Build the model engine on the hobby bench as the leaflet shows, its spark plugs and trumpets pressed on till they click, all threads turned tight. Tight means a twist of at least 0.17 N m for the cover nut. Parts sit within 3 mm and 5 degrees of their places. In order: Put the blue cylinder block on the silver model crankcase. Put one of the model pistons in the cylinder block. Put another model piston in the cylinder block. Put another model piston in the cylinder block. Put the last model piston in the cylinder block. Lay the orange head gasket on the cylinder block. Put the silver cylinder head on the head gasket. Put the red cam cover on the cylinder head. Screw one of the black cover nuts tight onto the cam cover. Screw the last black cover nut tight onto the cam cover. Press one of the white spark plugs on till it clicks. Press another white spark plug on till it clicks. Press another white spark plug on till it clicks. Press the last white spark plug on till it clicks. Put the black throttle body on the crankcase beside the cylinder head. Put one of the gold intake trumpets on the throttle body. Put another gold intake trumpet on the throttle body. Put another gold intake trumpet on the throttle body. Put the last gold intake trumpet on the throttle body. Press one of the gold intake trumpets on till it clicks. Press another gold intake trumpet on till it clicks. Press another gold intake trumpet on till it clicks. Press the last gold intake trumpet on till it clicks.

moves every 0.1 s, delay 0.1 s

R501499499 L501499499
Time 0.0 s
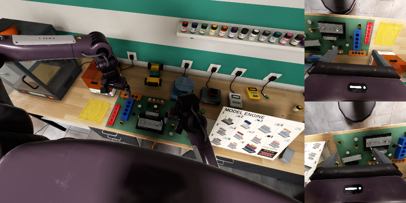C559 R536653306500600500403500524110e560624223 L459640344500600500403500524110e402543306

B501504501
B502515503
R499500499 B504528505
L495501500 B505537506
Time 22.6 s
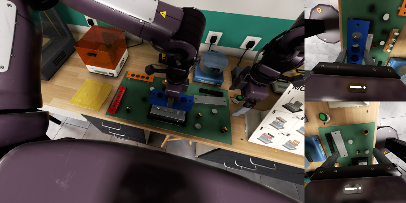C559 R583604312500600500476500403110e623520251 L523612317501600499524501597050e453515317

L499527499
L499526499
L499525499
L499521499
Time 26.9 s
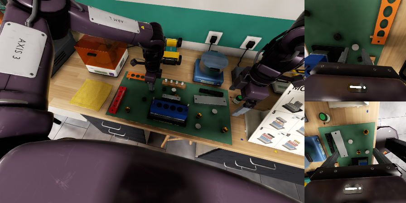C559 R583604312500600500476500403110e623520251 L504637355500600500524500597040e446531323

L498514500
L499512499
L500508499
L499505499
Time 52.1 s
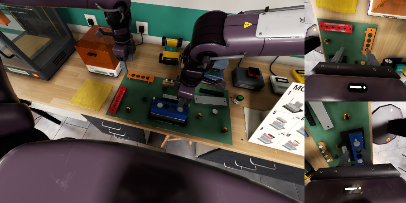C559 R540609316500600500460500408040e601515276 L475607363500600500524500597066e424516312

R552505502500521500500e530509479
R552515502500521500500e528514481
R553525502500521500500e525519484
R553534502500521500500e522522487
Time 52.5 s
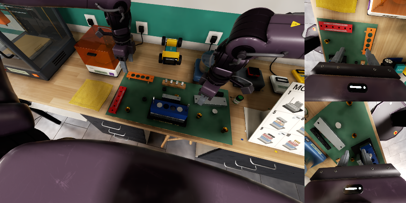C559 R562613318500600500433500426040e613520267 L475606363500600500524500597066e423516311

R548539502500519500500
R540539501500515499500
R527532500500511499500
R513522500
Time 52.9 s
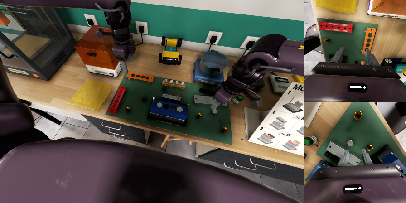C559 R581630319500600499416500446040e620530263 L475606362500600500524500597066e423516311

R504512499501502500500
hold
hold
hold
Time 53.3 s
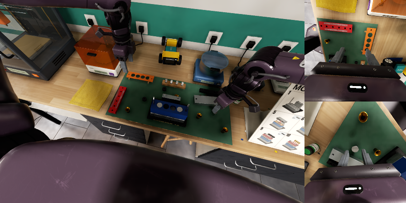C559 R584634319500600500414500449040e620531263 L475606362500600500524500597066e423516311

hold
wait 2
R498499500
hold
hold
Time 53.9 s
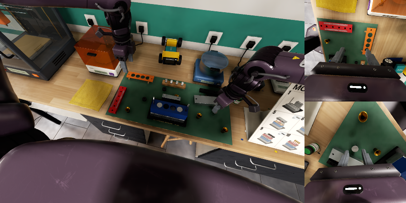C559 R583634319500600500414500449040e620531263 L475606362500600500524500597066e423516311

hold
R500505499
R501510500
R501514500e499513506
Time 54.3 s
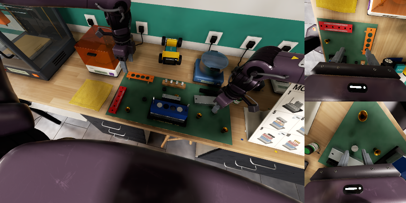C559 R583636319500600500414500449040e620533264 L475606362500600500524500597066e423516311

R500515499e499515506
R500512498
R500508499
R500505499
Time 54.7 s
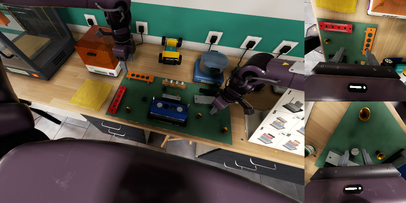C559 R584642319500600500414500449040e620537265 L475606362500600500524500597066e423516311

R499502500
hold
hold
R500499499500500500476
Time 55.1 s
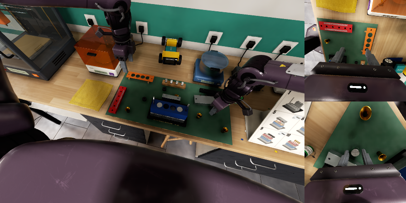C559 R584643320500600500414500449040e620537265 L475606362500600500524500597066e423516311

hold
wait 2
R499500499
hold
hold
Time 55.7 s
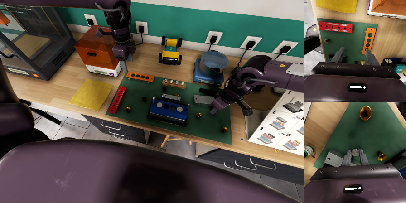C559 R584643320500600500414500449024e620537266 L475606363500600500524500597066e423516311

hold
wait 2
R499492498
R498483498500499500500
R491471499500497500500
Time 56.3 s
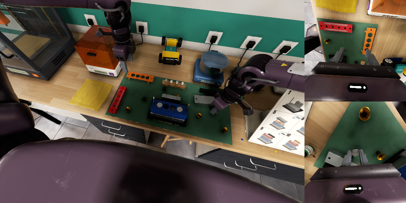C559 R583639319500600500415500448024e620536264 L475606362500600500524500597066e423516311

R481462499500493500500
R467457499500488500500
R456457498499485499500e481477516
R451458498499483499500e475473519
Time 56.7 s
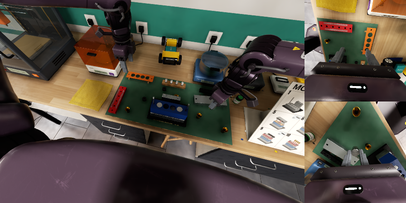C559 R570622319500600500424500435025e616527267 L475606362500600500524500597066e423516311

R449459498500483500500e470466516
R449462497500483501500e467468515
R450468497500482500500e467476516
R450482498500482500500e467487519
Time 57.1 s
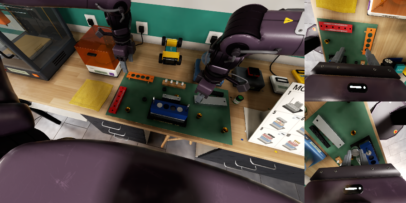C559 R548606318501600500444501417025e603514274 L475607362500600500524500597066e423516312

R450497498500483501500e466496522
R451511498500483501500e465503524
R454520498500484500500e464508524
R464525498500487500500e470513521
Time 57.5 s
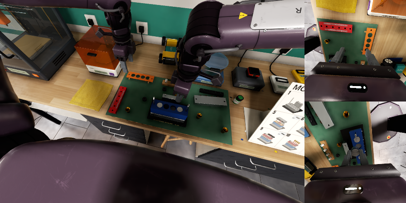C559 R526609318501600500467500406025e587514283 L475607363500600500524500597066e424516311

R476526498500491501500e479514516
R489520498501496501500
R497512499
R501505499
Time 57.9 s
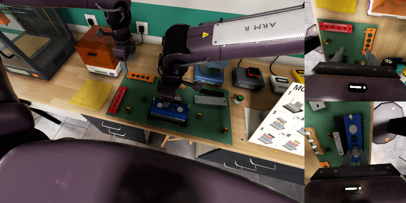C559 R520618318500600500475500403025e581519288 L475607362500600500524500597066e424516311

hold
hold
hold
hold
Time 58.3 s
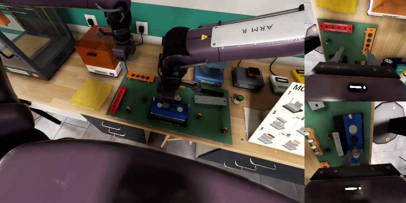C559 R520619318500600500475500403025e582519288 L475607362500600500524500597066e424516311

hold
R502499498
hold
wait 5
R500501499500499500500
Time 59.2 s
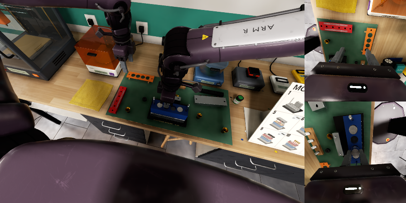C559 R520619317500600500475500403025e582519288 L475607362500600500524500597066e424516311

R500503499
R500504499
R501504499
R501504499
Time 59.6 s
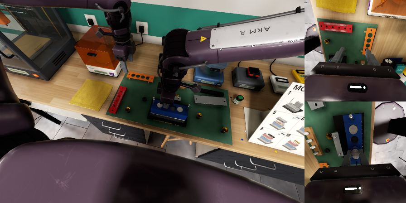C559 R520621318500600500476500403025e581520289 L475607362500600500524500597066e424516311

R501504499
R500506498
R500508498
R501507499
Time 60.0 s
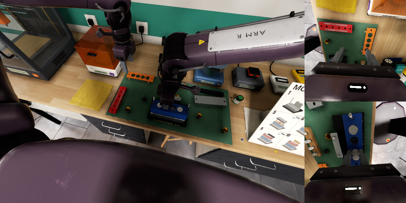C559 R520623318500600500476500403025e581522289 L475607362500600500524500597066e424516311

R501505499
hold
hold
hold
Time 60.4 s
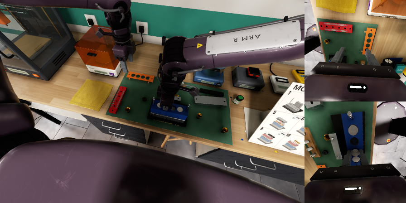C559 R520625318500600500476500403025e581523290 L475607362500600500524500597066e424516311

R501499499500500500510
R501499499500500500508
hold
hold
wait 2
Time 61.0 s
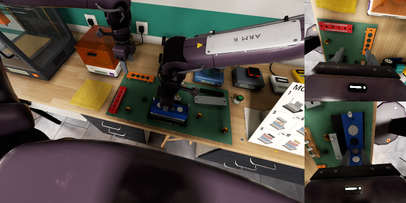C559 R520625318500600500476500403033e581523290 L475607362500600500524500597066e424516311

L501497499
L501494499
L502493501
L505496505
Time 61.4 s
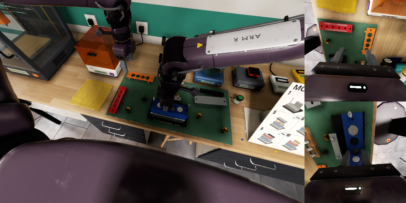C559 R520625318500600500476500403033e581523290 L475605363500600500524500597066e424515311

L510505515
R501500499 L516516527
R501497499 L519525533
R501492499 L520533533
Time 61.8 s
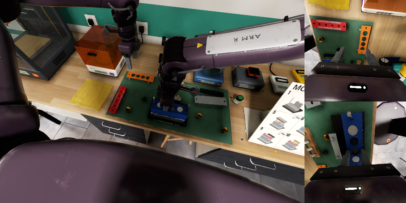C559 R520625318500600500476500403033e581522290 L481611374500600499524501597066e436520317

R503483500500500500538 L515537524
R508472501 L509537513e520535513
R519466502500499500500 L503537505e509535510
R532467506500498500500 L500537500e507529507
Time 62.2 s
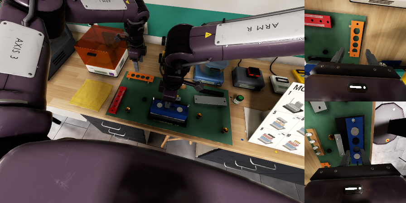C559 R524614318500600500476500403033e585517285 L485628381500600499524501597066e445533323

R542475509500497500500 L500530498
R549486510500497500500e527492480 L501520499
R550494510500497500500e525495481 L501511499
R550497510500497500500e522499484
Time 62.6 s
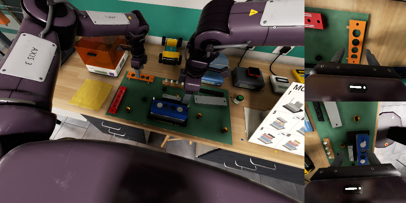C559 R544607323500600500481500402071e597512276 L485638381500600500524500597066e445539324

R550499510500498500500e519501486
R550500510500498500500
R549500510500497500500
R549499511500497499500
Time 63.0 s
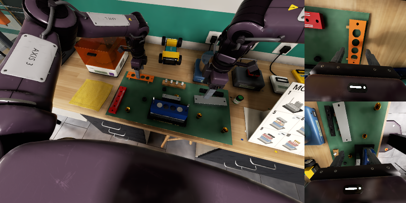C559 R566607328499600500485499401071e606513269 L485638381500600500524500597066e445539324

R548499511500497499500
R545499510
R537499507501498500500e504500496
R525499504
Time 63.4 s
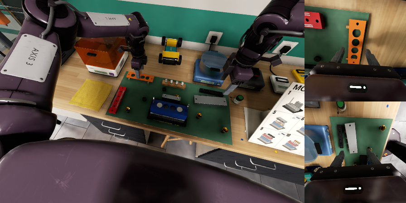C559 R585607333499600500489500401071e610514265 L485638381500600500524500597066e445539324

R513499502
R505499500500500499500
hold
hold
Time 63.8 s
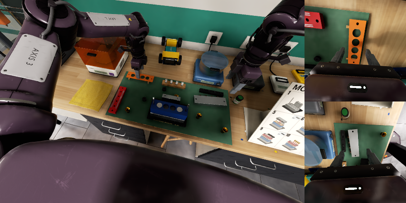C559 R589607334500600500489500401071e610514265 L485638381500600500524500597066e445539324

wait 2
R499500499
R498500499
L498499499
hold
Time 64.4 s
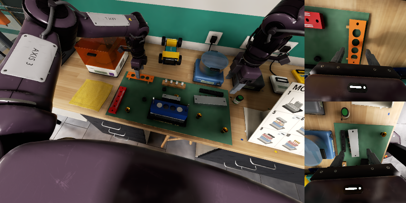C559 R588607334500600500489500401071e610514265 L485638381500600500524500597066e445539324

R499499499
hold
L500500498
L499504498
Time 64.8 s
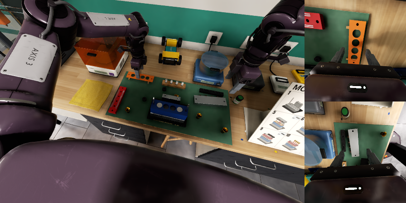C559 R588607334500600500489500401071e610514265 L485638381500600500524500597066e445539324

L499509498
L499513499
L499514499
L499511499
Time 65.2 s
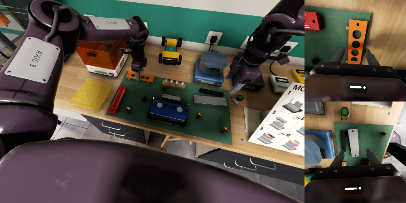C559 R588607334500600500489500401071e610514265 L485644381500600500524500597066e445542324

L499507498
L499504498
L500502499e504508501
Le503510501
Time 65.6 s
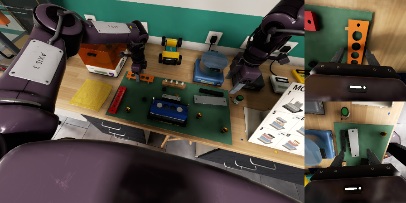C559 R588607334500600500489500401071e610514265 L485646381500600500524500597066e446545324

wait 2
L499499498500500500476
hold
L499499499
hold
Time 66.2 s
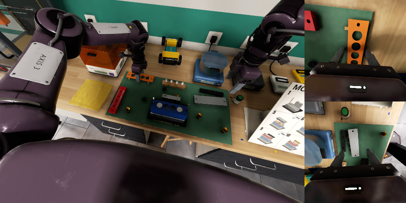C559 R588607334500600500489500401071e610514265 L485646381500600500524500597066e445546324

hold
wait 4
L499499498500500500490
hold
hold
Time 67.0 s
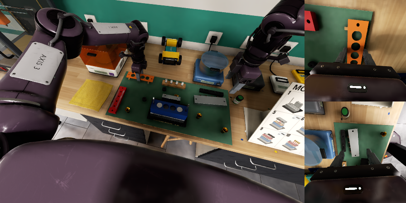C559 R588607334500600500489500401071e610514265 L484646381500600500524500597049e445546324

L500499499
hold
hold
hold
L499491498
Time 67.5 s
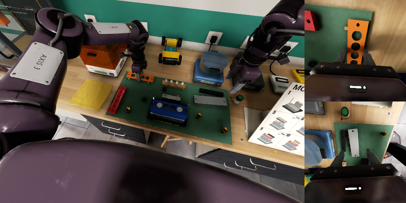C559 R588607334500600500489500401071e610514265 L485646381500600500524500597049e445546324

L500482497
L505470490
L511461480
L517456468e491473495
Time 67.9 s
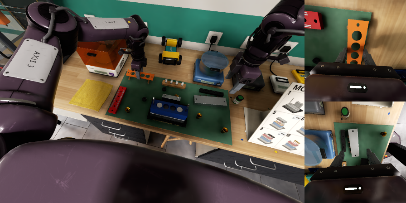C559 R588607334500600500489500401071e610514265 L486637378500600500524500597049e441539323

L523456459
L526456455e498470492
L526457454e504468491
L526464454e508468490
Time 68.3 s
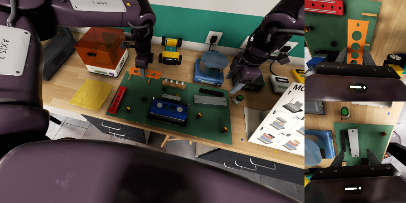C559 R588606334500600500489500401071e610513265 L496617362500600501524499597049e438524319

L526473454499501500500e510476492
L527485454e514481494
L527495454e516488497
L526499454e517496500
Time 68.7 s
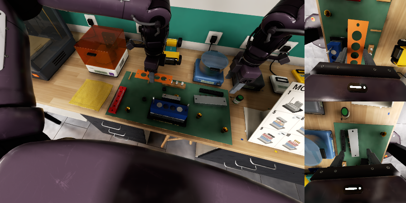C559 R588607334500600500489500401071e610514265 L508608342500600500525500597049e442515317

L526500455e518500501
L524500456e520500501
L522499460
L516499471
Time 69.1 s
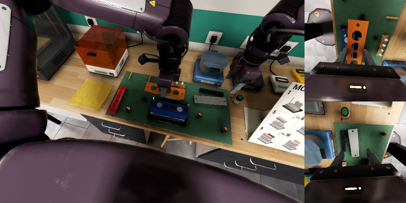C559 R588607334500600500489500401071e610514265 L519608323500600500525500597049e450515317

L509501482
L503504492
L500506498
L499504500
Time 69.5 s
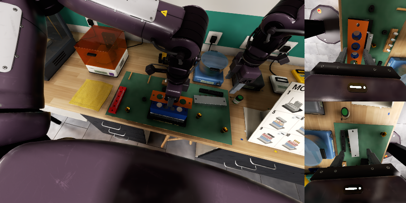C559 R588607334500600500489500401071e610514266 L523609316500600500525500597049e453516317

hold
hold
hold
hold
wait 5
